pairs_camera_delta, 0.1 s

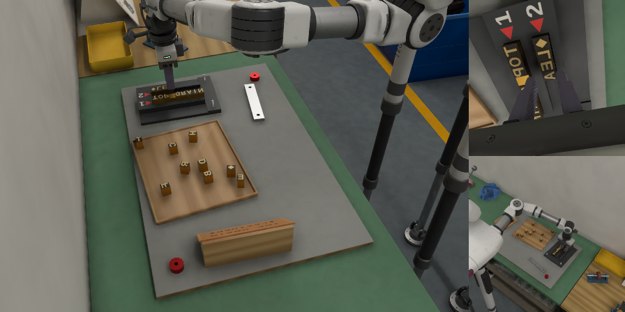R -172 -200 1245, 3 72 69, -22 -67 71, 28. Base. Camera 772, -3 -73 -68

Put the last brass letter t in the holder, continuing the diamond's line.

position x=-8 y=+15 z=-22 rotation rx=+0.0 ry=-0.6 rz=-0.6 | base forward=+0 left=+0 turn_left=+0.0
